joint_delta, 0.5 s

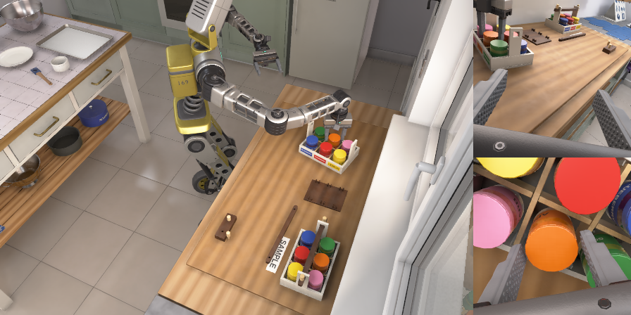R joints 80 49 -80 68 -98 90 120, 539 -363 86, 1 -1 -100, -98 21 -1, 58. L joints 71 60 -88 128 -30 20 -79, 335 7 204, 2 -98 -18, -100 -2 0, 90. Torso joints 417. Base. Camera -39 -1521 1328, 8 67 -74, 98 -17 -4

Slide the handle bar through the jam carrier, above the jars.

R554563524554520577520503 L501500500500500500501500 B500500500
